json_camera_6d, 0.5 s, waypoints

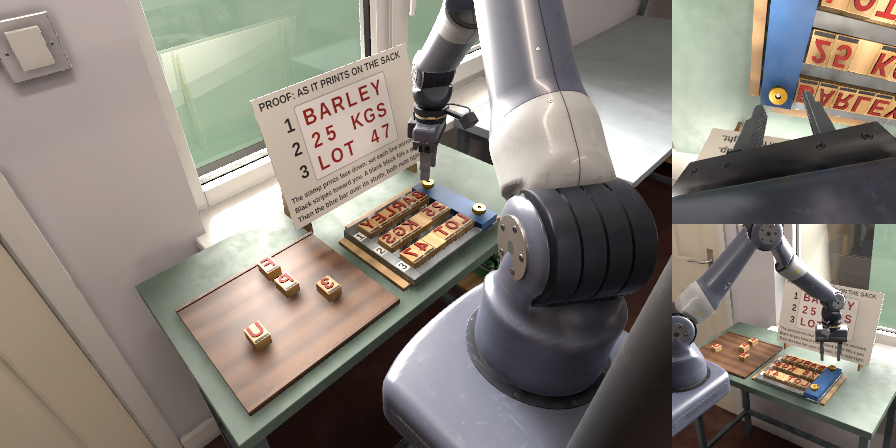R 205 -125 973, 9 77 63, -38 61 -69, 48. Base. Camera 621, -8 -78 -63
{"arm": {"position": [0.205, -0.125, 0.973], "rotation": [0.920, 0.183, -0.346, -0.382, 0.612, -0.692], "gripper": 0.048}, "base": [0.000, 0.000, 0.000]}

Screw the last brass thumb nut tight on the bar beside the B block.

{"arm": {"position": [0.158, -0.146, 0.853], "rotation": [0.921, 0.185, -0.342, -0.381, 0.607, -0.698], "gripper": 0.090}, "base": [0.000, 0.000, 0.000]}
